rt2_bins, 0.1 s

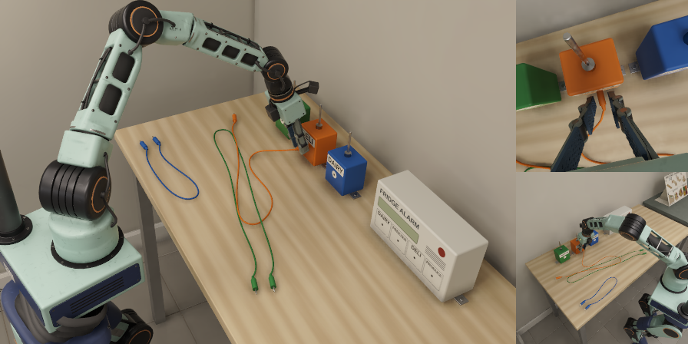R 675 40 62, 33 -7 -94, -21 -98 0, 27. Base. Camera -298 -935 1052, 51 60 -62, 77 -64 2

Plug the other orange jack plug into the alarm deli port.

0 122 132 136 128 128 132 205 128 128 128
